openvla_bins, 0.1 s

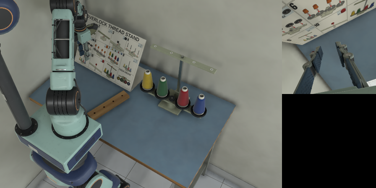R -312 -216 1760, -3 63 77, 67 59 -46, 38. Base. Camera 2083, -1 -66 -75

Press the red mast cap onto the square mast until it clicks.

111 131 142 128 121 120 71 128 128 128
